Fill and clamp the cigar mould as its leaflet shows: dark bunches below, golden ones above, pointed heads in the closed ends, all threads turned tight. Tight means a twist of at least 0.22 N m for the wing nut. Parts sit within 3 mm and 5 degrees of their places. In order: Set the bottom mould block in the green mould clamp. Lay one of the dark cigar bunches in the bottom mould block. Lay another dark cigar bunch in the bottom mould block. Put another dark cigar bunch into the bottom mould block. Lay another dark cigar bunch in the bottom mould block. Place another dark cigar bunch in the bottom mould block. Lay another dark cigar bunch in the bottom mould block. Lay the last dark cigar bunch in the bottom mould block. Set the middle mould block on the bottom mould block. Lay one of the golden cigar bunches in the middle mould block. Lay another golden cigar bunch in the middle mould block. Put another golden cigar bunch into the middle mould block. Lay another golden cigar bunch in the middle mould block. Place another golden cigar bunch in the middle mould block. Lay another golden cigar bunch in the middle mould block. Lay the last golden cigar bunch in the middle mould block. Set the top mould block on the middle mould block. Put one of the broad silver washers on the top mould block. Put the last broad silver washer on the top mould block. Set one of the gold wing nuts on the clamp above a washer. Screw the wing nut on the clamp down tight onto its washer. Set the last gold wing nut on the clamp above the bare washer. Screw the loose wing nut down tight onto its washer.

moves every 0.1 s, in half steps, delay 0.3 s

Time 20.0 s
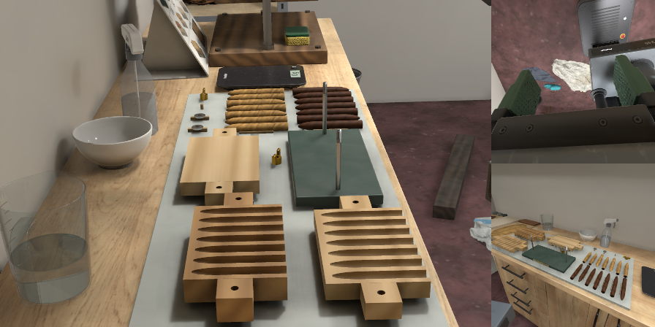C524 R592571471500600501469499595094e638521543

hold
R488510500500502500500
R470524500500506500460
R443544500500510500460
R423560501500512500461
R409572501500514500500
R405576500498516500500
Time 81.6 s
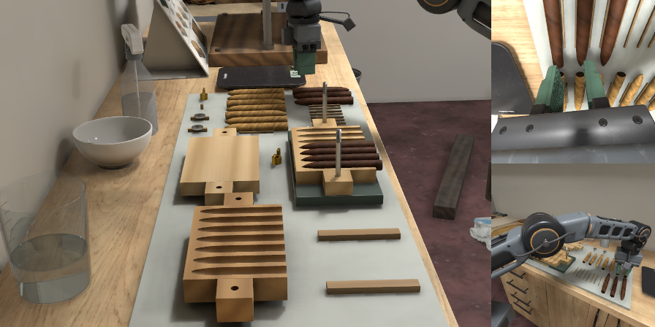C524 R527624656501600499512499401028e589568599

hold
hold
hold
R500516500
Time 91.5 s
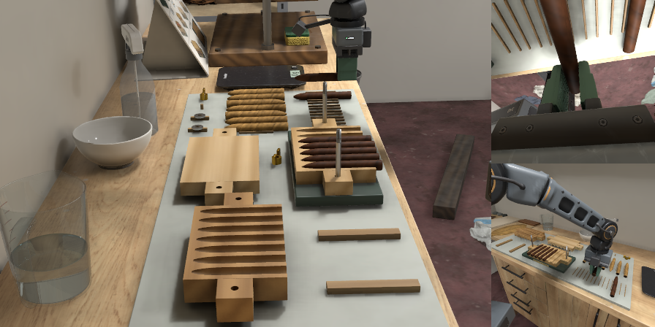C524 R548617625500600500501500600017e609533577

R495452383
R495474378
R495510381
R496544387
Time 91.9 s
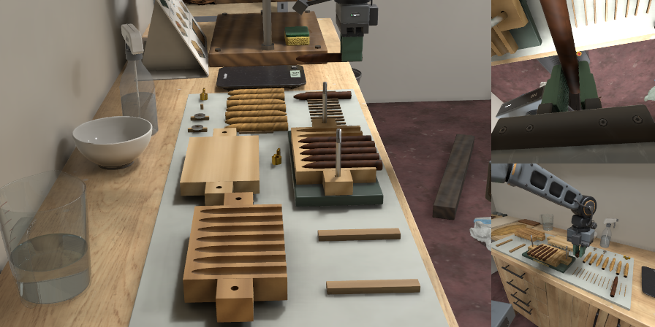C524 R547601604500600501501499600017e618526564

R495576406
R495590422
R498590442
R498580458
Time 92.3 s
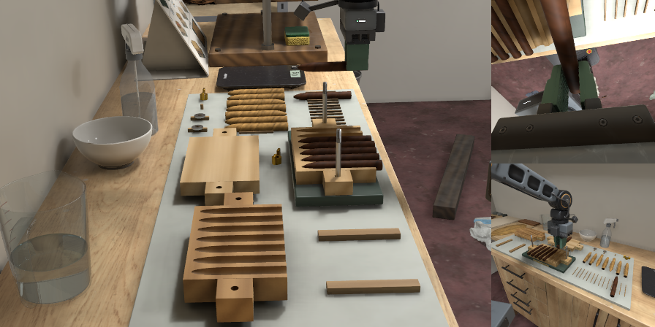C524 R546602580501600501501499600017e623523556

R499562478
R499546492
R500530500
R500518500
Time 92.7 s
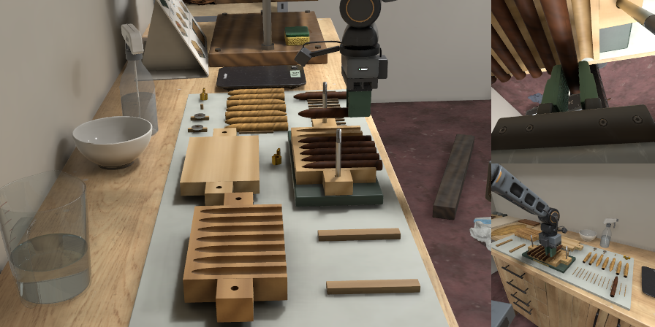C524 R546619567501600501501499600017e617525554

R500508500
hold
hold
R500502500500500500504
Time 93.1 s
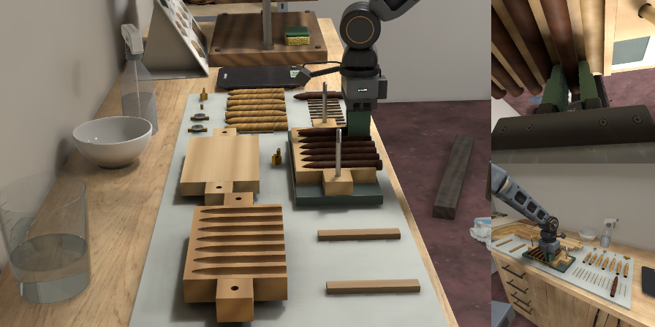C524 R546627566501600500501500600017e613526555

hold
hold
hold
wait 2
R500490498
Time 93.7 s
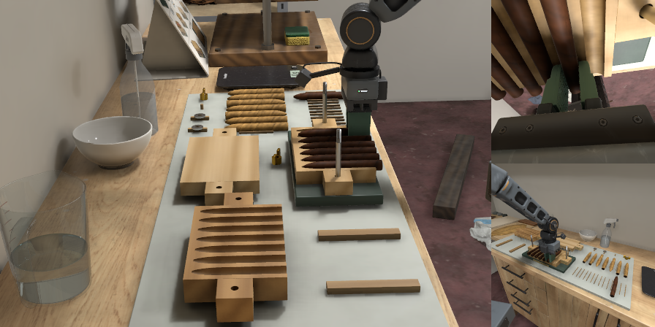C524 R546627566501600500501500600021e613526555

R502470498
R501464522
R503480564
R503496603500500500507
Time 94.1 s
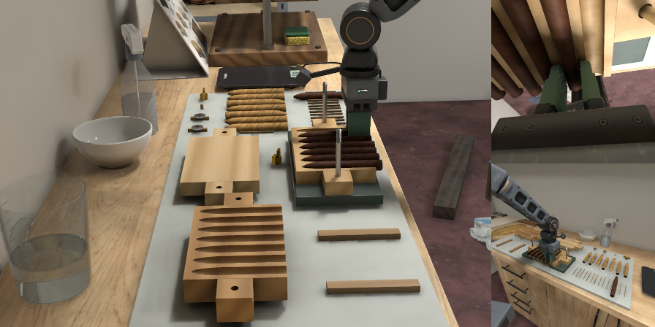C524 R546626566501600500501500600021e614526555

R503502621
R504502629
R505504633
R505506633
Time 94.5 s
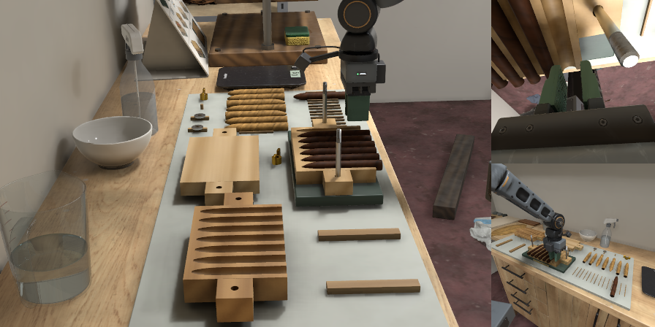C524 R546622578500600500501500600021e615526558

R505510631
R505512633
R505514633
R505516631
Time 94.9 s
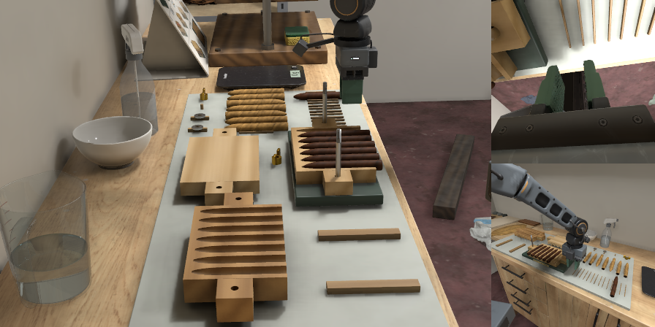C524 R547622604500600499501501600028e611529568

R503516623
R503516609
R502512587
R502512556
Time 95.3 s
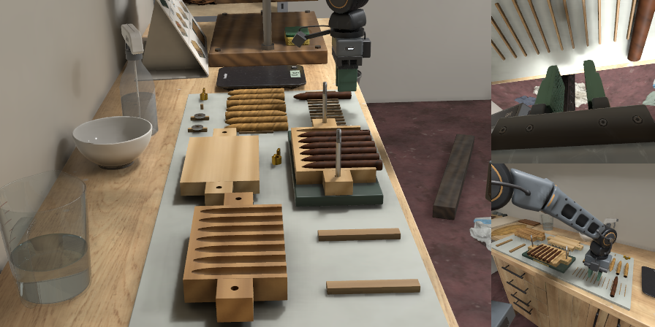C524 R548625631501600499501501600028e606537582

R500514526
R499514506
hold
hold
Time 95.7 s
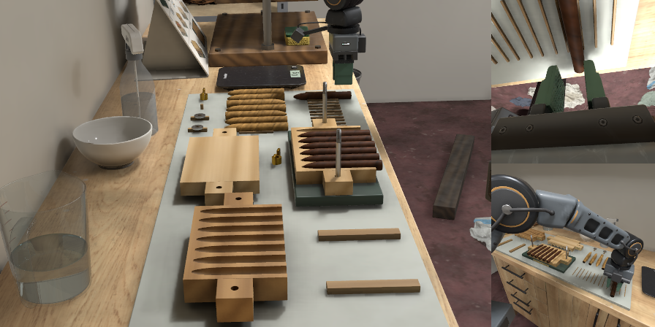C524 R549628650500600499501501600028e603546592

R500500500
hold
R500510500
R500526500
R500536500
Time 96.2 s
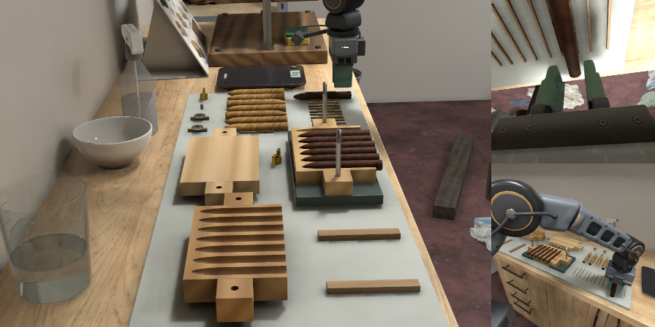C524 R548630650500600500501500600028e602547593

R500532500
R500520500500500500487
R500510498
hold
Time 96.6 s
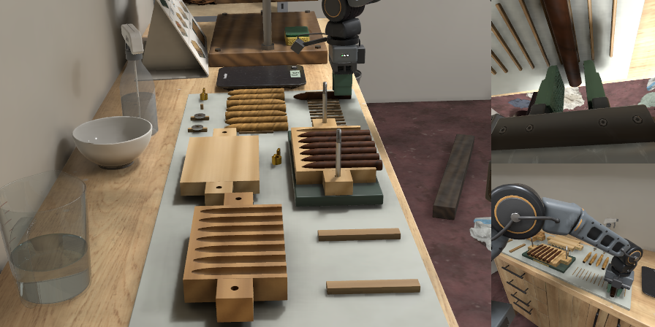C524 R549635650501600500501500600028e601548594

hold
hold
hold
R500488500
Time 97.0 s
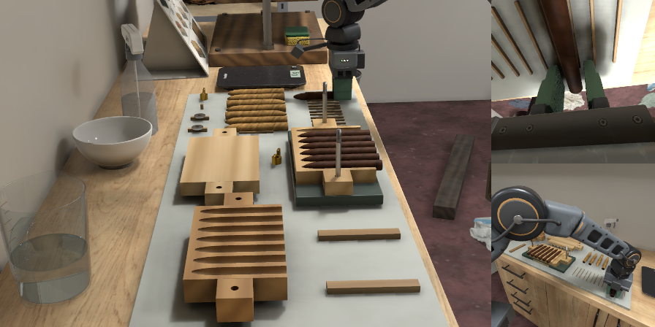C524 R549637650501600500501500600023e601549595

R500466500
R499444482500500500497
R498436446
R496432414
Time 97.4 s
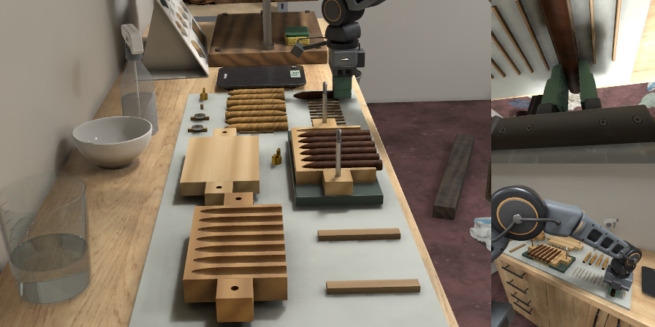C524 R548635650501600500501500600017e601549594

R495426396
R497422391
R498420389
R498424387
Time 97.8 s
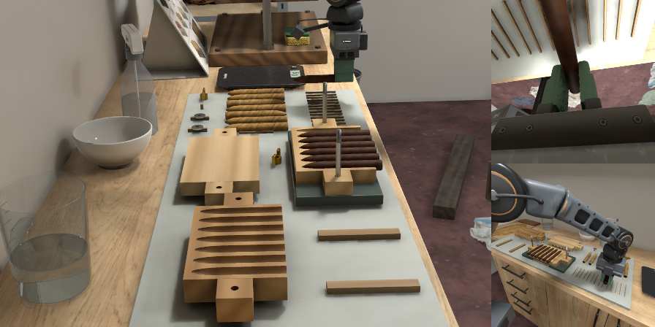C524 R548622638500600500501500600017e605540586

R496430385
R495442380
R494454374
R496476371
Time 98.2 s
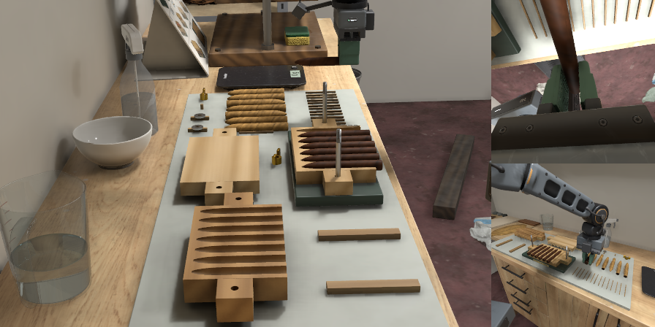C524 R547606615500600501501499600017e613529571

R496502371
R496542385
R496582414
R497604448
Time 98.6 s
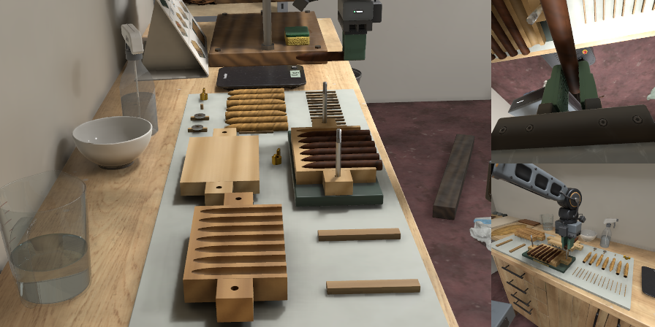C524 R546598590501600501501499600017e621524559

R498602474
R499582490
R500558498
R500538500
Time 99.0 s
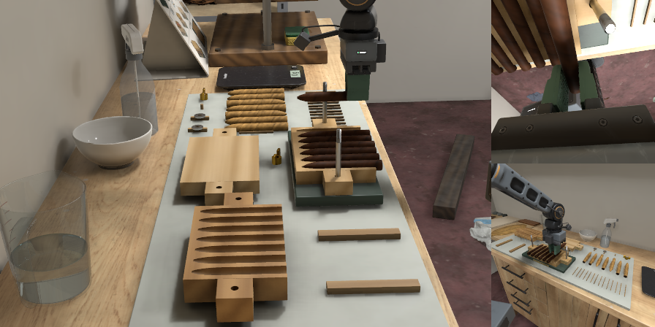C524 R546615574501600500501499600017e620524556

R500524500
R500514500
hold
hold
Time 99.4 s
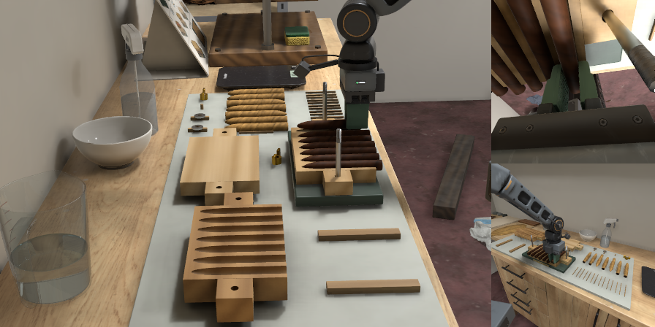C524 R546626573501600500501500600017e613526557

R500502500500500500504
hold
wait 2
R500490500
R500468500
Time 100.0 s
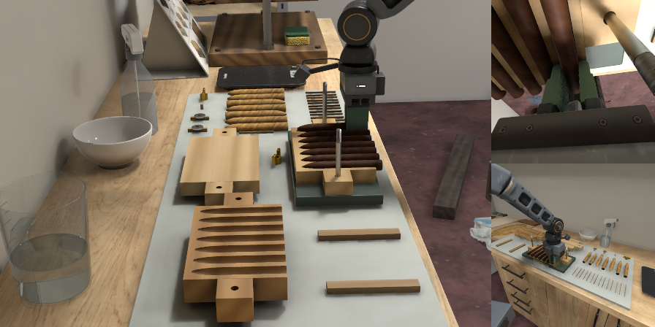C524 R546627573501600500501500600018e613526557

R503452477500496500500
R511452438500484500500
R516458401500474500525
R519462382500470500500
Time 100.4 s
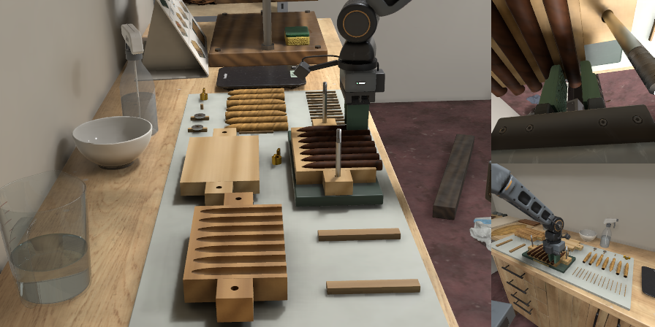C524 R546624573501600500501500600021e614526557

R520470384500470500500
R517480394500472500500
R514488417500478500500
R510494442498484498500
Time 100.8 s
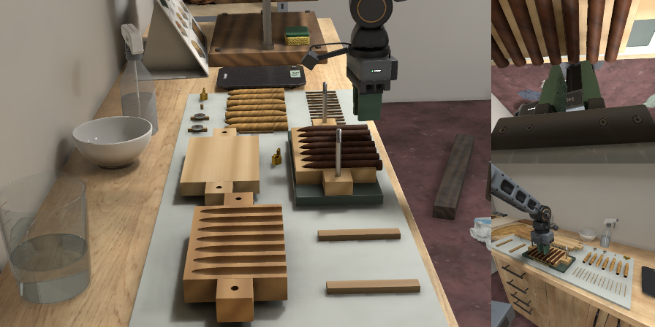C524 R548615556500600501486499599026e623523551

R505496465
R502498486498496500500
hold
R500500500500500500500
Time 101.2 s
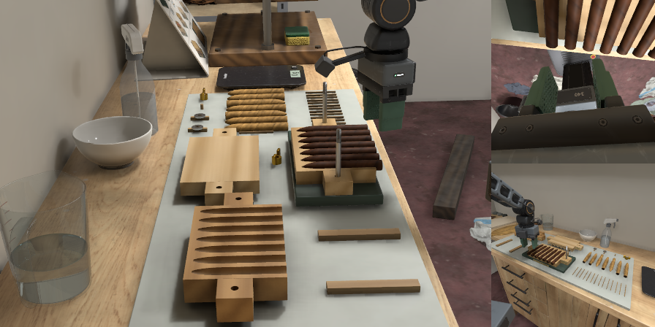C524 R552612538500600501470499595046e626522548

hold
hold
B503500496
B513500483
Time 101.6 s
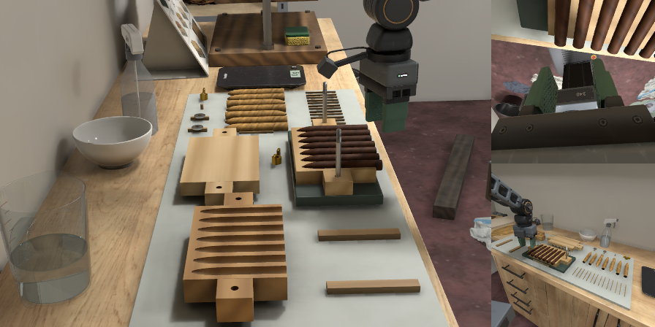C524 R552611536500600500468500595046e627522547

B526499465
R494502501 B539498447
B548497436
R499500502 B552497432
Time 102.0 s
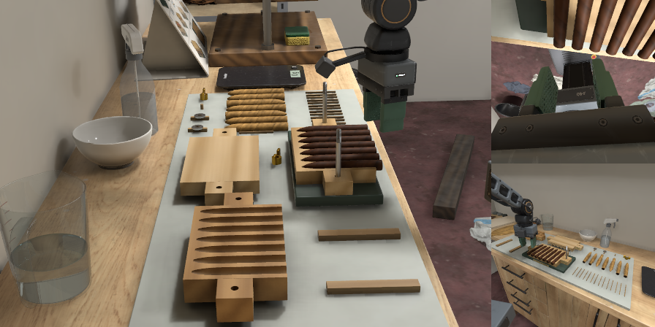C524 R550611537500600501470499595046e625522547

B551497434
R501500502 B545497441
B536498453
B524499471
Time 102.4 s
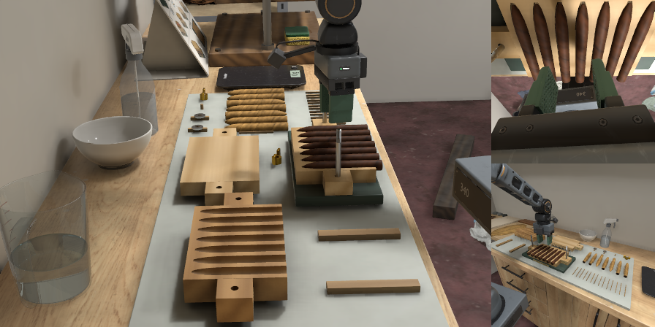C524 R530611551500600501487499599046e606522549

B510500490
R503498496
hold
hold
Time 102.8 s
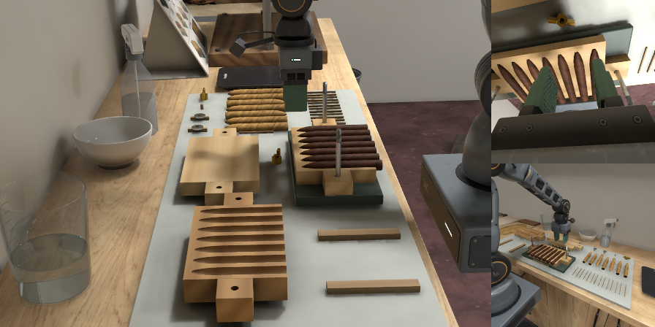C524 R516612566501600500501500600046e591522552

hold
hold
R494500474
R484502443
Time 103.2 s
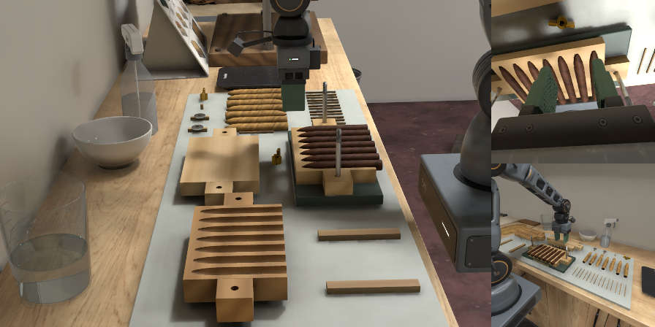C524 R516611565501600500501500600046e590522552

R474502410
R470504389
R466504376
R465504370
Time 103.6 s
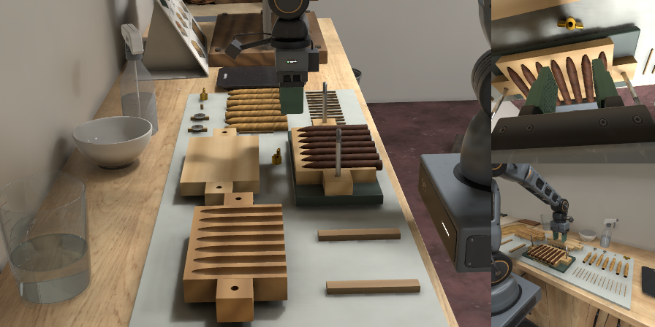C524 R514611560501600501501499600046e589522551

R465506370
R466508369
R464510368
R464512368
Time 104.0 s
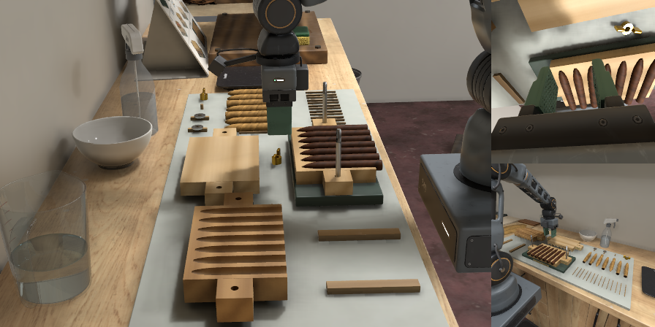C524 R508612536501600501501499600046e583524546

R465516370
R466516372
R466516376
R468516384
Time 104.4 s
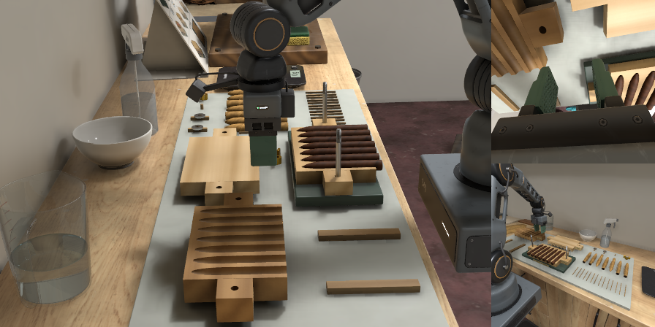C524 R501614509501600501501499600046e573529536

R473514404
R480512427
R488514459
R494516485
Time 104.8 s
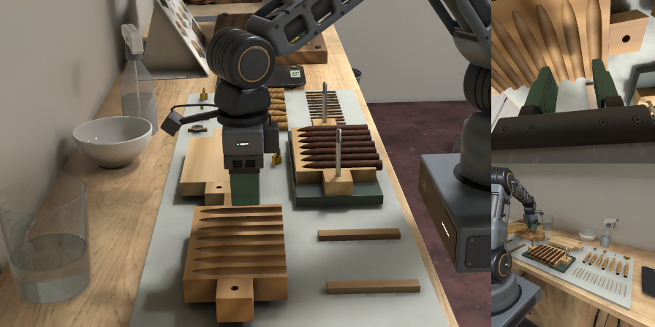C524 R494618483501600501501499600046e563539523

hold
R499504503
hold
hold
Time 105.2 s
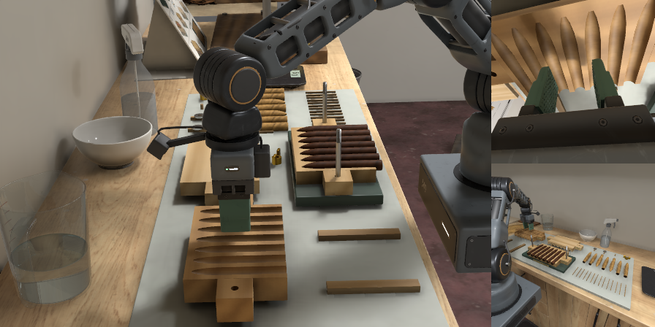C524 R491621473500600501501499600046e559545518

R500516500
R500532500
R500538500
R498530501
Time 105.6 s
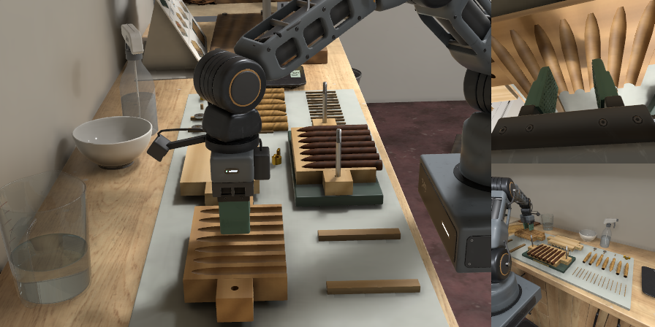C524 R491621473500600501501499600046e558545518

hold
R500506500
R500500500
R500500500500500500460
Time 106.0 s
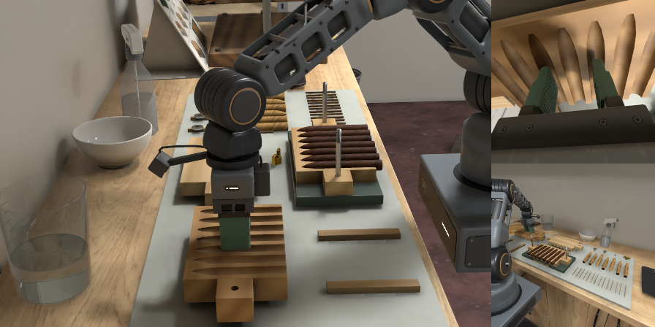C524 R491628473500600501501499600046e557547517

R500500500500500500460
R500500500500500500460
hold
R501500502500500500462
hold
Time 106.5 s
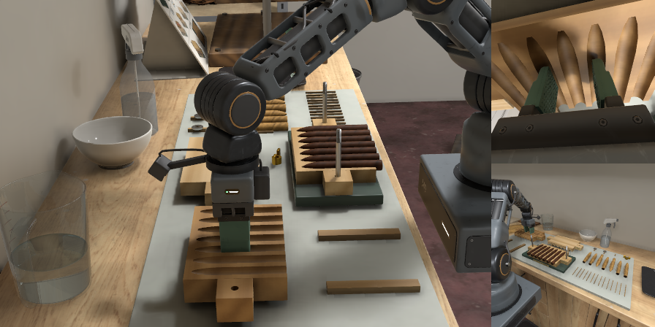C524 R491629473500600501501499600046e557547517

hold
hold
R500484500
R503464505
R513444525
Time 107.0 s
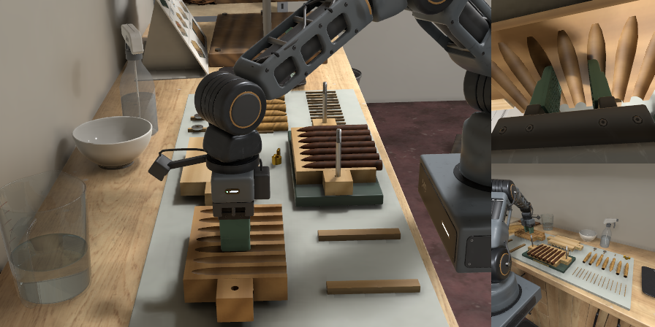C524 R491628473500600501501499600037e557547517

R526434552
R536428569
R540424578
R541426580
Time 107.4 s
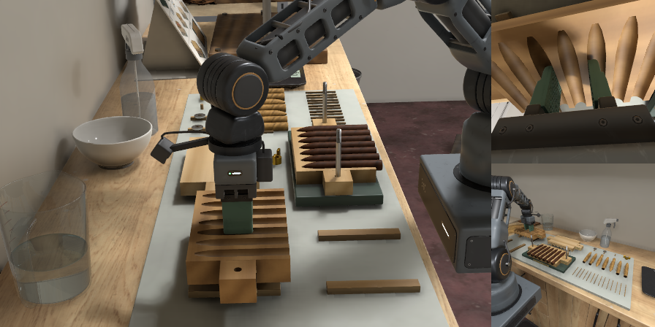C524 R493621476500600501501499600037e559544519

R542426582
R543430584
R545438587
R547452593
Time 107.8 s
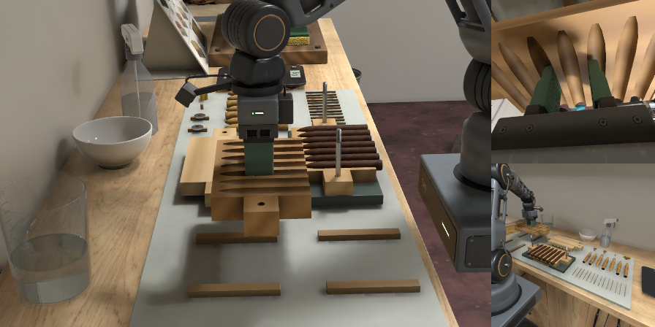C524 R501607492500600501501499600037e570532529

R550468598
R552484601
R552494601
R552498601
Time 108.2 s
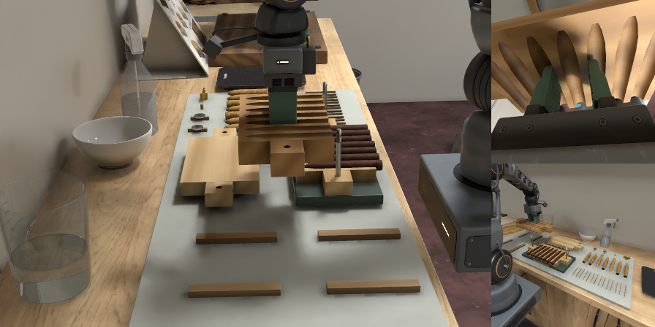C524 R510596510500600500501500600037e585524540

R553498603
R551498600
R549500596
R541500580
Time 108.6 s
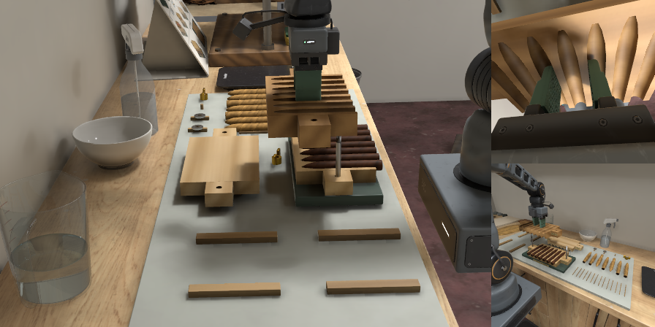C524 R521595531500600500501500600037e599521548

R532500562
R516504537
R505508513
R499506503
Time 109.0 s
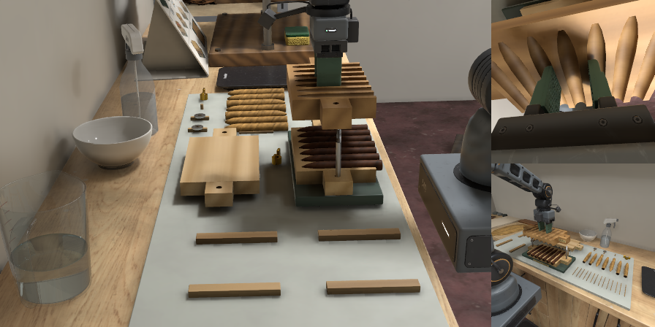C524 R530595549500600500501500600037e611520549

hold
hold
R500498500
R500500500
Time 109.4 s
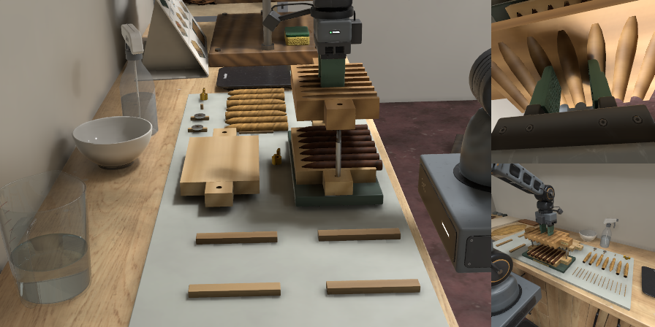C524 R531597553501600501501499600037e612520549

R500502500
R498502501
R498504501
R500504500
R500506500
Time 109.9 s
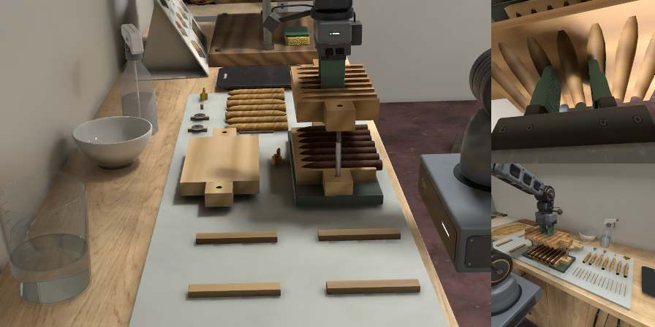C524 R531598553501600501501499600037e612520549

R500506500
R500506500
R502504499
hold
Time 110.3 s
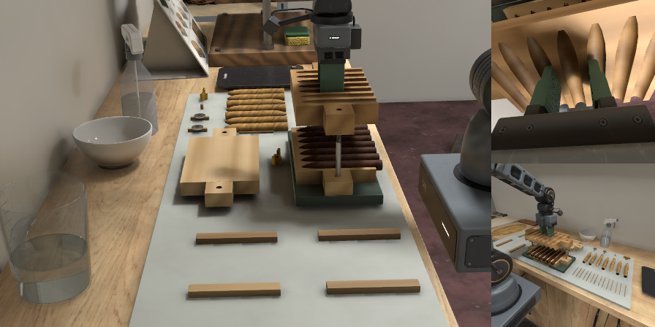C524 R531600553500600501501499600037e611520549

hold
hold
R500518500
R500542500
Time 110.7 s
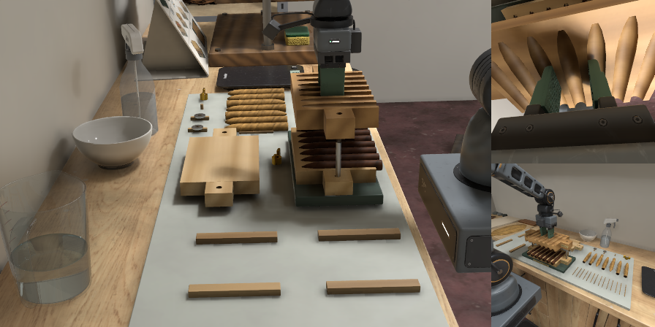C524 R531601553501600501501499600037e611520549

R500560500
R500560500
R502550499
R502536499
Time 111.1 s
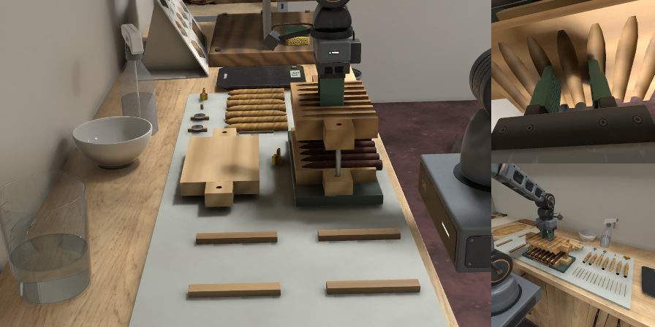C524 R531607552501600501501499600037e609520549

R500524500
R500518500
R500508500
hold
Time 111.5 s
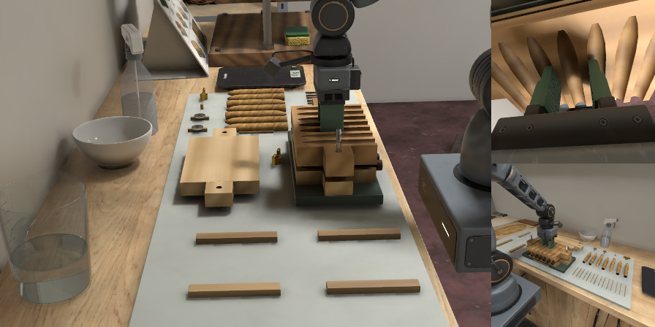C524 R531617552501600501501499600037e603520549

hold
R500496500
hold
hold
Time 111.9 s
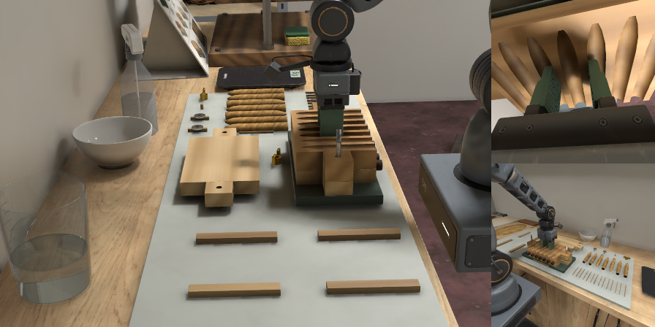C524 R531619552501600501501499600037e601520549

hold
R500500500500500500510
R500500500500500500508
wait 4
R500494500
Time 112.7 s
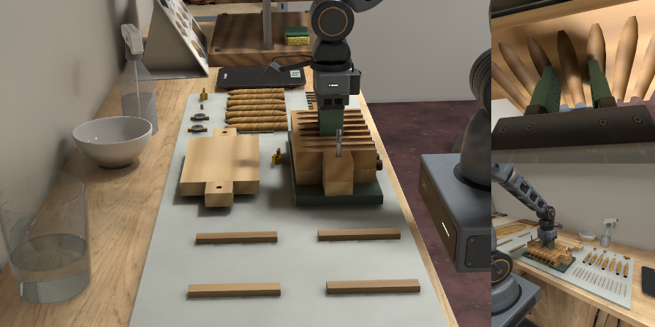C524 R531619552500600501501499600039e601520549

R500476500
R496466509500512500500
R481476532500540500500
R467494553500568500483
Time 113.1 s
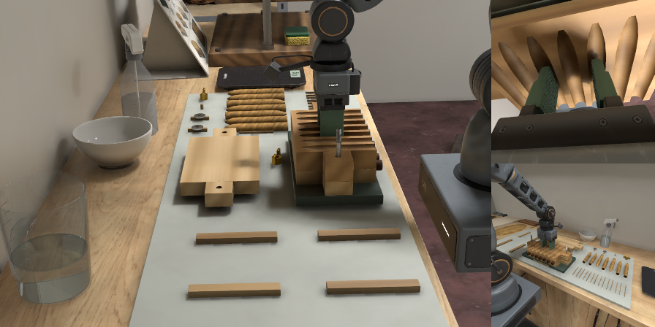C524 R531619552501600501501499600045e602520549

R458504567500584500500
R458504571500592500500
R457504574500594500500
R455506575501594502500
